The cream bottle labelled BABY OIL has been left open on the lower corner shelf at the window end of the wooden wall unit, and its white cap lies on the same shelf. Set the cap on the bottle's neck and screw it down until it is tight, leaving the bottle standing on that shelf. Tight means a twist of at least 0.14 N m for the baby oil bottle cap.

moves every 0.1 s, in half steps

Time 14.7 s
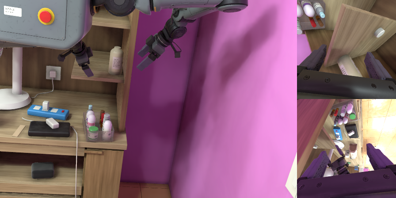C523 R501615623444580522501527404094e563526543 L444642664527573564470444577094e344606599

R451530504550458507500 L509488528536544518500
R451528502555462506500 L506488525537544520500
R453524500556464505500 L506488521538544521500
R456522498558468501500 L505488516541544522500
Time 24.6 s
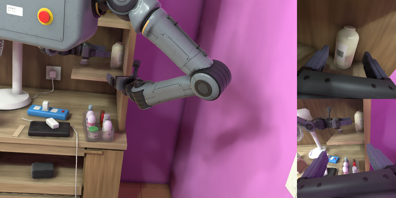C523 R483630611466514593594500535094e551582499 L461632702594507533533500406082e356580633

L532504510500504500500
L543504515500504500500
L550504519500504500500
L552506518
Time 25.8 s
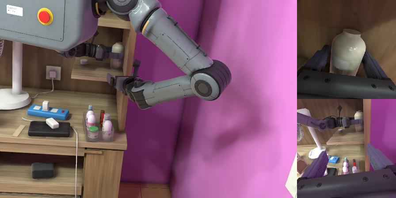C523 R483630611466514593594500535094e551582499 L478634708595507530530500405082e384587626

L500498500500500500460
L500500500500500500460
L500500500500500500460
L501500499500500500460
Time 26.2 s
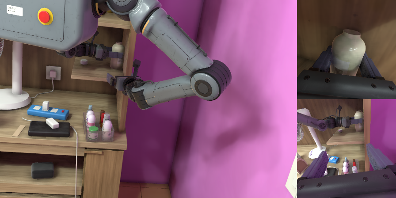C523 R483630611466514593594500535094e551582499 L478634708595507530530500405064e384587626

L501500499500500500490
L501500499500500500490
L501500499500500500490
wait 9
L497496500
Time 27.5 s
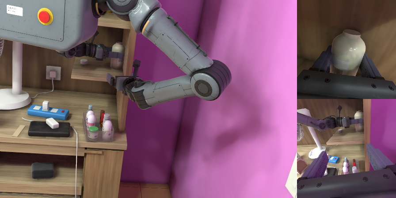C523 R483630611466514593594500535094e551582499 L478634708595507530530500405064e383587626

L494490500
L487480499
L483470492500502500500
L481470477
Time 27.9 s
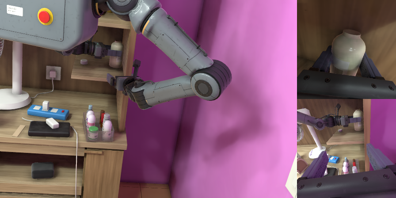C523 R483630611466514593594500535094e551582499 L476631707595507530530500405063e374583631

L481476458
L484484434500498497500
L488490418
L492496408e446480505
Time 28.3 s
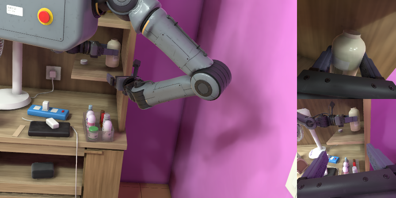C523 R483630611465514593594500535094e551582499 L472627695595507531531500405064e358576635

L493498404500500500500e455484502
L494496403500498500500e459492497
L493498401e464500494
L492498403500498497500e474506493
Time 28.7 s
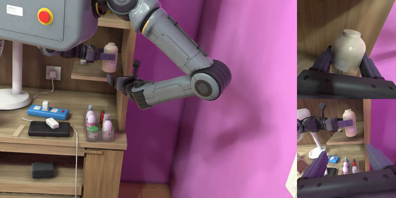C523 R483630611465514593594500535094e551582499 L470627671594508532532500405063e348574634

L493500404
L495502405500498500500
L492510408500498500500
L492526417
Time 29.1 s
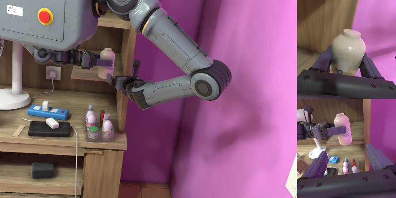C523 R483630611466514593594500535094e551582499 L468628650594508535535500406063e344577632

L493546425501498499500
L493564434501496499500e517556470
R499500501 L492576441499496499500e523560464
R495504512496500499500 L491582445499496499500e522564458
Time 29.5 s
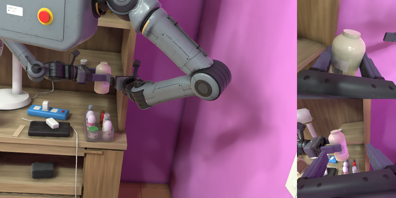C523 R483630611466514593594500535094e551582499 L466642635593507537537500407063e347589625

R490508526493498496500 L491586445500496500500
R482512546486496492500 L491584445500496500500
R474520566478496491500 L491582445500496500500
R468524582473494488500 L491582445500496500500
